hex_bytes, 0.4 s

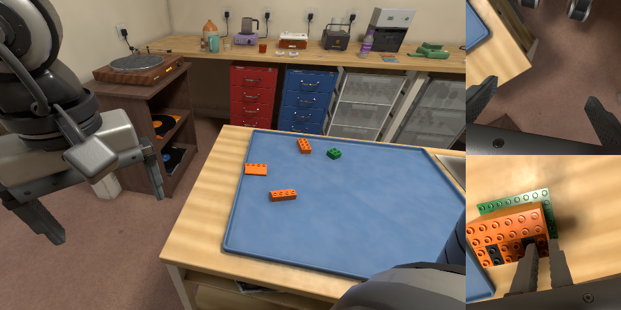R 719 343 191, 0 100 -1, 96 0 -29, 14. L -158 228 171, 0 100 0, -84 0 -55, 110. Base. Camera 1225, 0 62 78, 100 0 0

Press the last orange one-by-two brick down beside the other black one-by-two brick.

8058947E7800800800DE7800800800800800800000800800800
